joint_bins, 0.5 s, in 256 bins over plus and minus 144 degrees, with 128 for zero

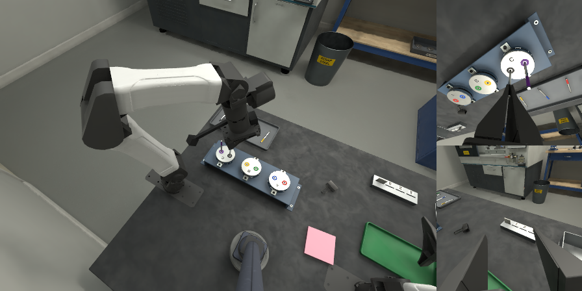R joints -65 3 143 61 18 54, 283 -368 128, 80 53 -27, 58 -81 14, 75. L joints 37 -20 122 64 87 -10, 219 180 111, 16 -18 -97, 74 68 0, 4. Camera -99 36 633, 48 28 -83, 51 -86 0

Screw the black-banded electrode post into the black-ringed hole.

128 128 128 128 128 128 255 128 131 126 135 118 77 2
